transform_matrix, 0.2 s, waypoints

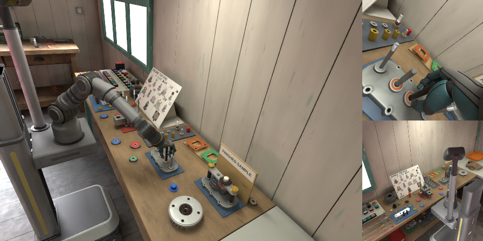R 434 -383 63, 2 -1 -100, 100 -3 2, 23, tips 13 21 104, 20 57 105, 5 57 105. Base. Camera 30 -1051 726, 50 70 -51, 84 -53 8
matrix: 0.028 0.999 0.015 0.434 1.000 -0.028 -0.007 -0.383 -0.006 0.016 -1.000 0.063; gripper: 0.023; thumb: 0.013 0.021 0.104; index: 0.020 0.057 0.105; middle: 0.005 0.057 0.105
base: 0.000 0.000 0.000

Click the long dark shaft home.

matrix: 0.027 1.000 0.016 0.434 1.000 -0.027 -0.007 -0.383 -0.007 0.016 -1.000 0.081; thumb: 0.012 0.021 0.105; index: 0.019 0.057 0.105
